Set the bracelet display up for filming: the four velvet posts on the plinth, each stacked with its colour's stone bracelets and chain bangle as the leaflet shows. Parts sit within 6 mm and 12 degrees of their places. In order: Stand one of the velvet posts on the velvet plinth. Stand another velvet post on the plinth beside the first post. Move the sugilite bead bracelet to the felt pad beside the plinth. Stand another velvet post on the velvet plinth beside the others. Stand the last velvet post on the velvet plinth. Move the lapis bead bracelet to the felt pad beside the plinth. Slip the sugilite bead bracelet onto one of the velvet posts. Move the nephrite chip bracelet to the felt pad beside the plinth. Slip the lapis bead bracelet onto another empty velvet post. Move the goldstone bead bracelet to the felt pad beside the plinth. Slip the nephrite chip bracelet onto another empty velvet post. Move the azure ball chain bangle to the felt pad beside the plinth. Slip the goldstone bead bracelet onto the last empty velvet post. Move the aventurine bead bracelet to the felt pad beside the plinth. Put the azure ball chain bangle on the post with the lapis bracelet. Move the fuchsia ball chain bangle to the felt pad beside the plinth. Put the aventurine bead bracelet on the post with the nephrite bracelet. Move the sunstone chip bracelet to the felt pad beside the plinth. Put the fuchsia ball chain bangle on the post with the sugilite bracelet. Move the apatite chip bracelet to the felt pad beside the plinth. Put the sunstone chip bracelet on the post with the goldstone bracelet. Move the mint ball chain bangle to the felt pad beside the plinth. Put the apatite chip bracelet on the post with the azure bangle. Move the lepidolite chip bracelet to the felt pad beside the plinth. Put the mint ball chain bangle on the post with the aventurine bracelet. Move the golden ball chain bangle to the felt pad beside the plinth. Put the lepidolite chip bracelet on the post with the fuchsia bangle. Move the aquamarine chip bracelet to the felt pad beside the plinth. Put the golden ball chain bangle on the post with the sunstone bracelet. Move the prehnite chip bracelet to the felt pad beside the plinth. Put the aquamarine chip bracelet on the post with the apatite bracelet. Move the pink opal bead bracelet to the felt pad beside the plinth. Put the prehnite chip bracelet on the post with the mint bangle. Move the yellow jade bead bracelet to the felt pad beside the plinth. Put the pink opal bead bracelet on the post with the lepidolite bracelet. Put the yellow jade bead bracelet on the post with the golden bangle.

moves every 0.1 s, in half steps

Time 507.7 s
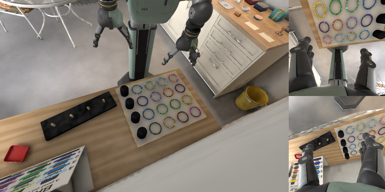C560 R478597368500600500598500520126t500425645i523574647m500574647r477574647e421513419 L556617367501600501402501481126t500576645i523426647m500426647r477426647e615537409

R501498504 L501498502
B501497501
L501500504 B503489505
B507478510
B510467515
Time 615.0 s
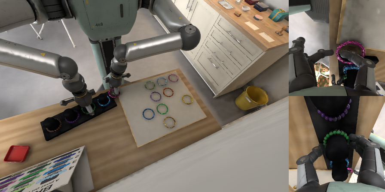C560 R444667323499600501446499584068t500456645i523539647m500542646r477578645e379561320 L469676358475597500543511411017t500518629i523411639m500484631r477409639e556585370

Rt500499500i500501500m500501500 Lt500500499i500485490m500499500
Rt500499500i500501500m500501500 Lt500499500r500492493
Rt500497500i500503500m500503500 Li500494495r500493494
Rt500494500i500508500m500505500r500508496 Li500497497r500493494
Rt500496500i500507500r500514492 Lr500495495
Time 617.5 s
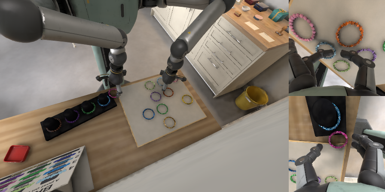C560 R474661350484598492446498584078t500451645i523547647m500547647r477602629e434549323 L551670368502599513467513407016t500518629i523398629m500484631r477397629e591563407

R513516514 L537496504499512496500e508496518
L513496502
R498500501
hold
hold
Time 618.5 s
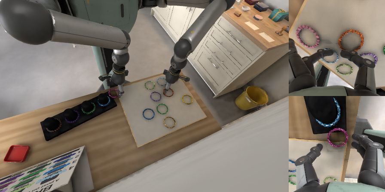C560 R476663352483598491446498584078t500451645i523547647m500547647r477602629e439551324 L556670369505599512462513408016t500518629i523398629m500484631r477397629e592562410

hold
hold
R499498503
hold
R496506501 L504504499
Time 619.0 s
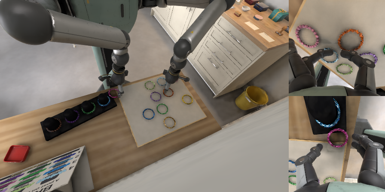C560 R476663352483598491446498584078t500451645i523547647m500547647r477602629e438551324 L556670368505599512462513408016t500518629i523398629m500484631r477397629e592562409

R491520503 L513514495499500498500
R491532505501500497500 L519526494
R493540504 L516534492
R494532502t500503500i500497500m500496500 L509530495t500497500m500504500
R496516501t500507500i500493500m500493500 L502516499t500495500m500505500
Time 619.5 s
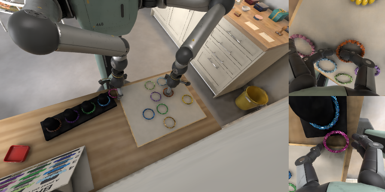C560 R475672352484598492446498584075t500453645i523546647m500545646r477602629e440557322 L560677367505599512462513408013t500516628i523398629m500486631r477397629e592566408

Rt500510500i500490500m500490500 Lm500505500
Rt500510500i500490500m500495500 Lt500497501m500505500
Rt500499500i500495500m500499500 Lt500497501m500505500
R498500501t500501500i500499500 Lt500502501m500502500
Rt500506499i500496499m500495499r500498502 Lt500499499i500502502m500505497r500502502
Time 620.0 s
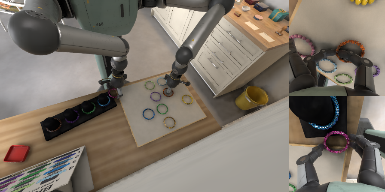C560 R475672352484598492446499584067t500457645i523538647m500541647r477602629e440558322 L560677367505599512462513408005t500513628i523398629m500490631r477397629e592566408

Rt500512499i500493499m500491499r500495504 Li500504503m500505496r500504504
Rt500515498i500490499m500489499r500494505 Lt500497499i500505504m500506497r500505504
Ri500491499r500494505 Li500505504m500505498r500502502
Rt500515498i500490499m500488499r500494505 Lr500501501
R499488503r500493505 L494490502500498500500
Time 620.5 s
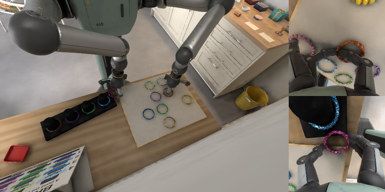C560 R475672352484598492446498584063t500459645i523537647m500540646r477594636e440558322 L559677367505599512462513408003t500513628i523404634m500491630r477402633e592567408

R501472504r500493504 L488470502
R498450501r500493504 L463460498501492502500
R492428496501500497500r500493504 L427466495502480506500t500496498i500502502m500506497
R478420486502500495500r500493504e435442501 L402480491503472508500t500495498i500503502m500507497r500501501e474496454
R463424472504500494500r500493504e413446500 L391490491503470508500
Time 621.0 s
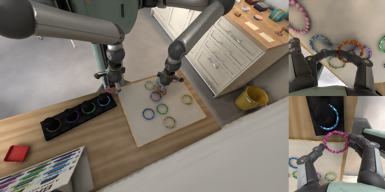C560 R472655350487599492446499584063t500459645i523537647m500540646r477583642e431547323 L543670365499599513477512403003t500513629i523406636m500492631r477402633e589564404

R451442462504500494500r500493503 L389496491501472508500t500494497i500503502m500508496r500502501
R439466451505500496500 L392498492501472508500t500493496i500503502m500510495r500502501
R431486445505500496500 L394498492501470508500i500503502m500511494r500502501
R428496442502500495500 L394500492499470509500t500492495i500503502r500505504
R425498441502500495500e387512504 L392500492499470509500i500503502m500512493r500507504e463518453
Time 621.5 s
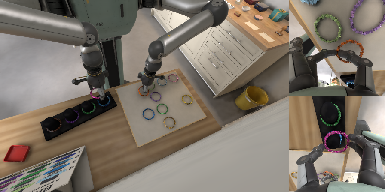C560 R455649336492600496446499584063t500459645i523537647m500540646r477577645e401544321 L514670363489599511504512401003t500512629i523410639m500492631r477407637e580568390

R424500444502500495500e390516512 L392498492499470509500e459516455
R426502443502502495500e396522516 L394498494497470510500t500490494i500503502m500514492r500504502e456520458
R426504443503502497500e403528520 L394500494497470510500i500503502m500514491r500503502
R428504442503500497500e411528524 L394498494497470510500
R430506444503500497500e420530525 L394500494496470508500t500489493i500503501m500516490r500504502
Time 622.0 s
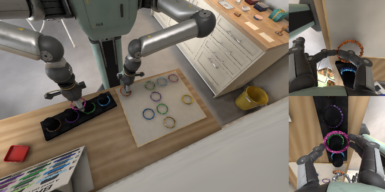C560 R435650319497600500446498584063t500459645i523537647m500540646r477577645e372550327 L485670360479598505531511406002t500512629i523414641m500492631r477414641e567574378

R438504449502500495500e435526526 L405498494496474508500
R446502459 L420498495498478507500t500488492i500503501m500517489r500504502
R464500474501500497500 L444498498498484505500t500488491i500503502m500518488r500503502
R485498488500500500500 L473500503
L494498502t500487491i500503502m500519487r500503502
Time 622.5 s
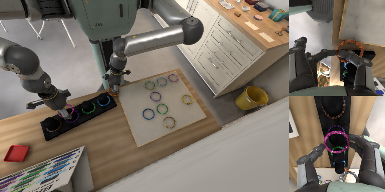C560 R425651311500600502446498584063t500459645i523537647m500540646r477577645e360555332 L469670359475597500544511411002t500512629i523419644m500492631r477418643e556578370

L503498501
hold
R499498503 Lt500487490i500502501r500502501
hold
hold
